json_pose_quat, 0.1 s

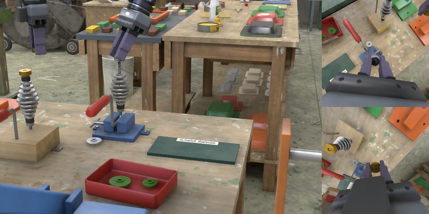R 345 -303 232, 0 0 -100, -73 -68 0, 27. L 318 -85 224, 35 -36 -87, -71 -70 0, 24. Base. Camera 1508 345 513, -91 -24 -33, -25 97 0
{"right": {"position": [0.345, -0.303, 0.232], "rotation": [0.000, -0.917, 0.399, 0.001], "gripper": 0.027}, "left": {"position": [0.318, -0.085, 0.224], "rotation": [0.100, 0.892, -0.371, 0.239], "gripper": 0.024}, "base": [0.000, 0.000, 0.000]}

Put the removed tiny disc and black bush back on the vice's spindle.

{"right": {"position": [0.346, -0.303, 0.232], "gripper": 0.000}, "left": {"position": [0.318, -0.085, 0.220], "rotation": [0.101, 0.891, -0.372, 0.239], "gripper": 0.001}}
